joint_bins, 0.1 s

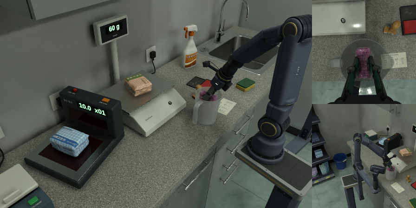R joints -7 -1 -23 138 28 23 130, 440 -52 1047, 41 7 -91, 17 -99 0, 23. Camera -162 740 1716, 62 -51 -59, -63 -78 0

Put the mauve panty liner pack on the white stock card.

130 118 132 119 111 144 147 55
